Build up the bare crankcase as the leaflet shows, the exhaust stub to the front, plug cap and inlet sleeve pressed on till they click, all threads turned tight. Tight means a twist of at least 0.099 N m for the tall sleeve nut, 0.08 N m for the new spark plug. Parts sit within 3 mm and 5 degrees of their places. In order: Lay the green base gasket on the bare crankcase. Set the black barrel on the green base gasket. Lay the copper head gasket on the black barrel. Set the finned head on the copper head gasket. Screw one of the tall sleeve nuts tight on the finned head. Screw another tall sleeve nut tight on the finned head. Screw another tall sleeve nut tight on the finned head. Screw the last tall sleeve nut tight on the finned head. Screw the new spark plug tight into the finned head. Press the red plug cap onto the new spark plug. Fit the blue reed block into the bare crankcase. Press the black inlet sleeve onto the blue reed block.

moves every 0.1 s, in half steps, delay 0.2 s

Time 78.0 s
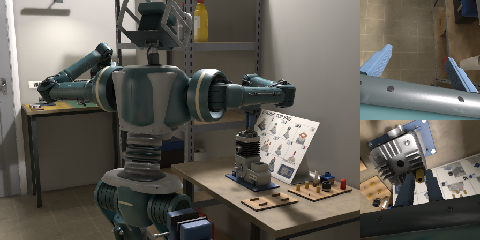C510 R579593708499600500460500592022e596544635 L408545763484574565597500523095e363545694

R500500500500430500500
hold
hold
R500500500500508500500
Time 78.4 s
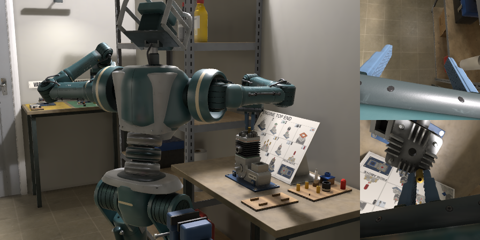C510 R580593708499600500409499542013e596544635 L408545763484574565597500523095e363545694

R500500500500548500500
R500500500500592500500
R500500500500614500500e501496497
R500500500500618500500
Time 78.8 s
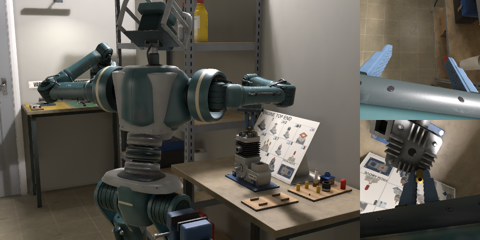C510 R580593708499600500420500561012e596544635 L408545763484574565597500523095e363545694

R500500500500618500500
R500500500500618500500
R500500500500620500500
R500500500500620500500
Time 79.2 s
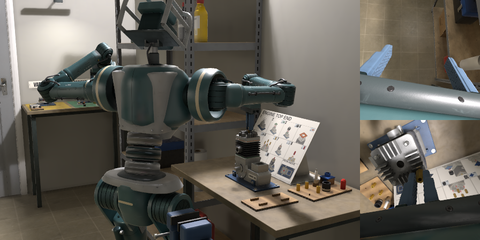C510 R580593708500600500495500600012e596544635 L408545763484574565597500523095e362545694

R500500500500618500500
R500500500500618500500
R500500500500618500500
R500500500500618500500
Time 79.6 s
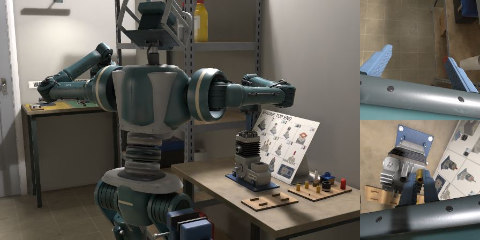C510 R580593708500600500573500568012e596545635 L408545763484574565597500523095e363545694

R500500500500618500500
R500500500500618500500
R500500500500618500500
R500500500500618500500e501500497
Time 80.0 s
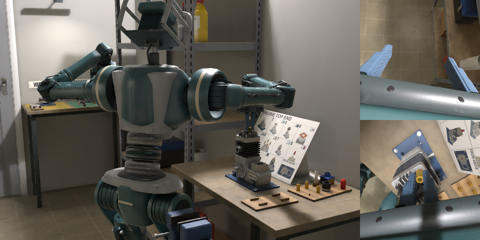C510 R580593708500600500600500499012e596546635 L408545763484574565597500523095e363545694

R500500500500618500500
R500500500500618500500
R500500500502620499500
R500500500502620499500
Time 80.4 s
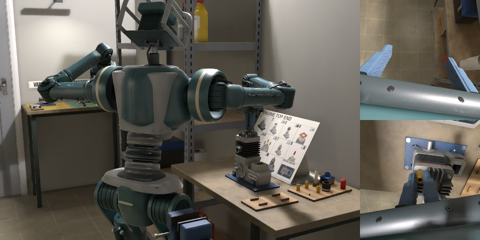C510 R580594708500600499563500423012e596546636 L408545763484574565597500523095e363545694

R500500500500618500500
R500502500501618502500
R500502500501618502500
R500502500500610500510e500500500
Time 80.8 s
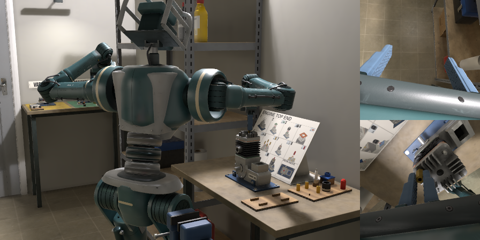C510 R580594708500600500481500402012e596547635 L408545763484574565597500523095e363545694

R500500500500568500509
R500500500500514500500
R500500500500452500500
R500500500500406500500
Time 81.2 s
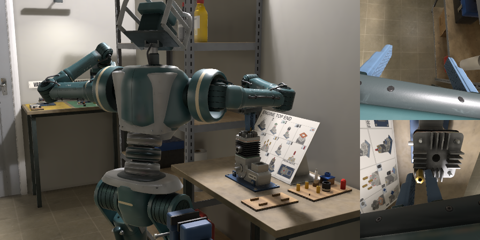C510 R580594708500600500421500439022e596548635 L408545763484574565597500523095e363545694

R500500500500386500500
R500500500498384501500
R500500500500382500500
R500500500500382500500
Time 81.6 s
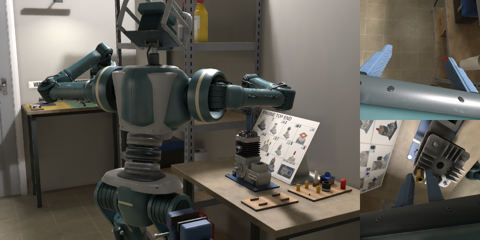C510 R580594708500600500475500403021e596547635 L408545763484574565597500523095e363545694

R500500500500382500500
R500500500500382500500
R500500500500382500500
R500500500502382499500
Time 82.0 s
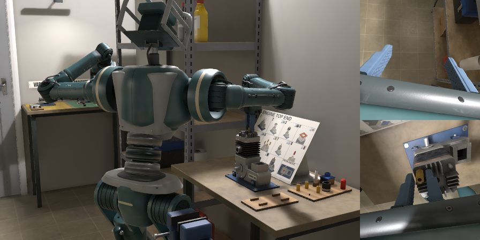C510 R580594708499600500549500413021e596546635 L408545763484574565597500523095e363545694

R500500500502382499500
R500500500500382500500
R500500500500382500500
R500500500500384500500
